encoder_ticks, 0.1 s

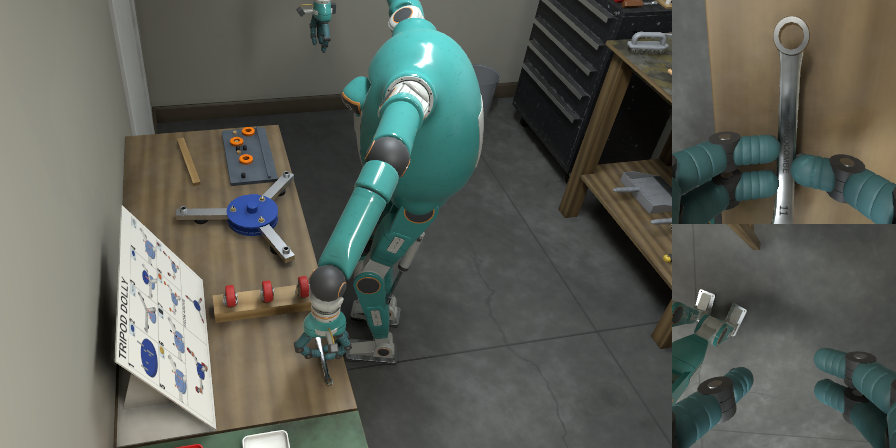R joints 70 96 -41 131 -69 96 -62, 307 -310 210, 0 0 -100, 47 -88 0, 40, tips 0 -29 145, 12 28 146, -12 28 146. L joints 41 107 -102 52 -23 58 -50, 133 806 18, 1 -1 -100, 95 33 0, 6, tips 0 13 129, 12 -10 131, -12 -10 131. Torso joints 484. Base. Camera 46 1694 1187, 6 -75 -66, -99 -13 5
2847,3145,1579,3536,1264,3136,1341,40,0,-29,145,12,28,146,-12,28,146,2510,3265,889,2644,1790,2711,1483,6,0,13,129,12,-10,131,-12,-10,131,484,0,0,2048

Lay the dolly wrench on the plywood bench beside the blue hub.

2846,3145,1579,3536,1264,3135,1341,39,0,-29,145,12,27,146,-12,28,146,2511,3266,889,2645,1790,2711,1483,0,0,7,127,12,-6,128,-12,-5,129,484,0,0,2048
